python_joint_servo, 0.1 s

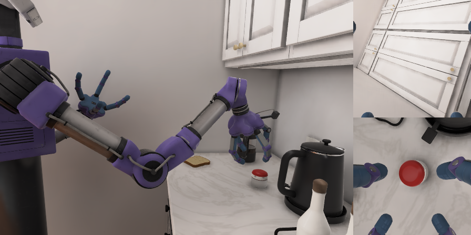R joints 45 15 83 57 -130 -124, 761 -401 1068, 42 -8 -91, -88 20 -42, 99, tips 0 -60 179, 60 0 179, 0 59 179, -59 0 179. L joints -27 2 142 149 -68 -29, 336 80 1297, 23 -68 70, -39 -72 -57, 195, tips 0 110 179, 110 0 179, 0 -110 179, -110 0 179. Camera 30 -904 1350, 57 80 -18, 82 -57 3
right.servo_j([0.791, 0.270, 1.448, 0.999, -2.275, -2.164])
right.gripper.move(0.099)
right.move_thumb(0.000, -0.060, 0.179)
right.move_index(0.060, 0.000, 0.179)
right.move_middle(0.000, 0.059, 0.179)
right.move_ring(-0.059, 0.000, 0.179)
left.servo_j([-0.469, 0.042, 2.485, 2.596, -1.186, -0.500])
left.gripper.move(0.195)
left.move_thumb(0.000, 0.110, 0.179)
left.move_index(0.110, 0.000, 0.179)
left.move_middle(0.000, -0.110, 0.179)
left.move_ring(-0.110, 0.000, 0.179)

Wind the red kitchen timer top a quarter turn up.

right.servo_j([0.850, 0.262, 1.330, 0.999, -2.278, -2.181])
right.gripper.move(0.087)
right.move_thumb(0.000, -0.058, 0.179)
right.move_index(0.056, 0.000, 0.178)
right.move_middle(0.000, 0.055, 0.178)
right.move_ring(-0.055, 0.000, 0.178)
